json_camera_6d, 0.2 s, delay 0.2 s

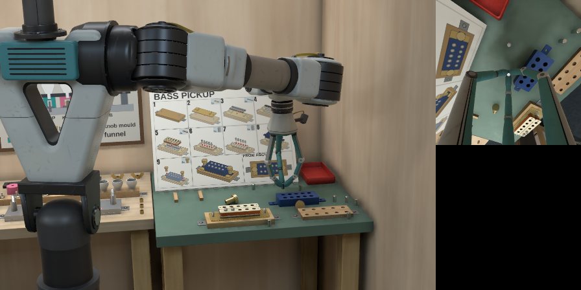R 180 105 1873, 3 96 27, 12 26 -96, 4, tips 0 -8 198, 8 5 198, -7 4 198. Base. Camera 653, -3 -96 -27
{"arm": {"position": [0.180, 0.105, 1.873], "rotation": [0.992, -0.065, 0.108, 0.121, 0.264, -0.957], "gripper": 0.004, "thumb": [0.000, -0.008, 0.198], "index": [0.008, 0.005, 0.198], "middle": [-0.007, 0.004, 0.198]}, "base": [0.000, 0.000, 0.000]}

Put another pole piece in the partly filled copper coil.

{"arm": {"position": [0.138, 0.079, 1.801], "rotation": [0.963, -0.103, 0.248, 0.267, 0.256, -0.929], "gripper": 0.001, "thumb": [0.000, 0.003, 0.194], "index": [-0.007, -0.004, 0.192], "middle": [0.008, -0.005, 0.192]}, "base": [0.000, 0.000, 0.000]}
